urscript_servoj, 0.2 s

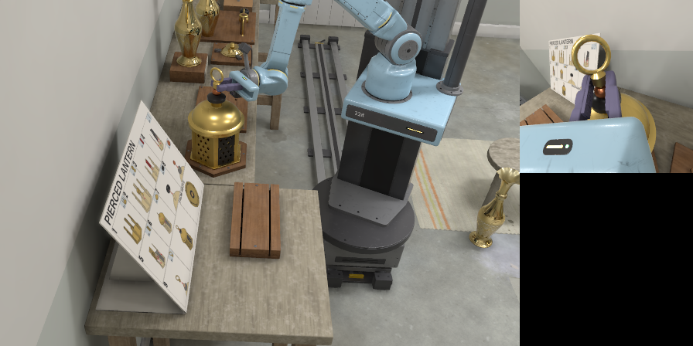R joints 46 46 8 121 21 -104 -151, 557 -368 234, 85 -49 18, -50 -87 1, 18. Torso joints 495. Base. Camera 1686 245 986, -71 -30 -63, -43 90 6
servoj([0.8014, 0.7987, 0.1432, 2.1077, 0.3678, -1.8091, -2.6360])
rq_move(191)
set_torso([0.495])
set_base([0.000, 0.000, 0.0000])

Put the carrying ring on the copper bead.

servoj([0.7985, 0.7998, 0.1408, 2.1103, 0.3769, -1.8096, -2.6449])
rq_move(151)
set_base([0.000, 0.000, -0.0002])
